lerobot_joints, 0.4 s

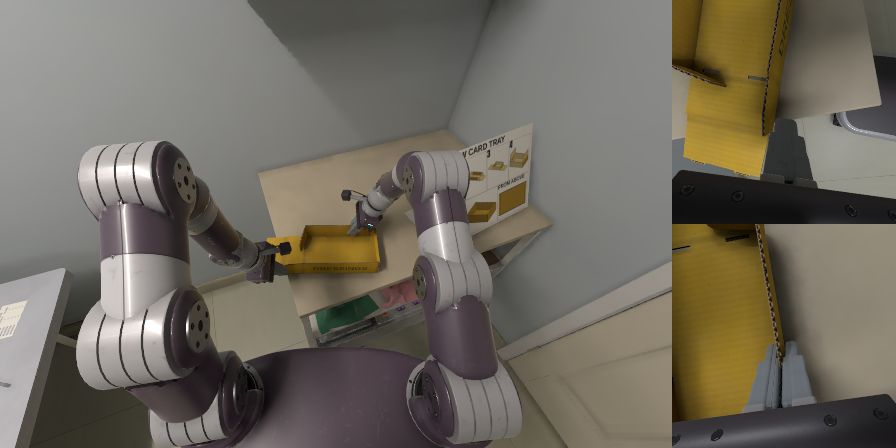R joints -5 62 -12 93 40 39 62, 543 -58 37, 4 41 -91, 100 0 5, 6. L joints 8 15 30 123 90 22 -8, 378 150 66, 23 -34 -91, -97 0 -25, 0. Torso joints 667. Base. Camera 18 0 736, 62 -1 -78, -1 -100 0
{"right_j1.pos": -4.7, "right_j2.pos": 62.1, "right_j3.pos": -11.5, "right_j4.pos": 92.8, "right_j5.pos": 40.0, "right_j6.pos": 39.0, "right_j7.pos": 62.1, "right_grip.pos": 7, "left_j1.pos": 8.0, "left_j2.pos": 15.4, "left_j3.pos": 30.3, "left_j4.pos": 123.0, "left_j5.pos": 90.0, "left_j6.pos": 21.7, "left_j7.pos": -8.4, "left_grip.pos": 0, "t1.pos": 666.8, "forward.pos": 0.0, "left.pos": 0.0, "turn_left.pos": 0.0}

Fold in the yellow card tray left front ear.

{"right_j1.pos": -4.8, "right_j2.pos": 62.0, "right_j3.pos": -11.5, "right_j4.pos": 93.3, "right_j5.pos": 40.8, "right_j6.pos": 38.0, "right_j7.pos": 61.0, "right_grip.pos": 0, "left_j1.pos": 5.2, "left_j2.pos": 24.8, "left_j3.pos": 27.8, "left_j4.pos": 114.5, "left_j5.pos": 87.7, "left_j6.pos": 20.9, "left_j7.pos": -3.1, "left_grip.pos": 0, "t1.pos": 667.9, "forward.pos": 0.0, "left.pos": 0.1, "turn_left.pos": 0.0}
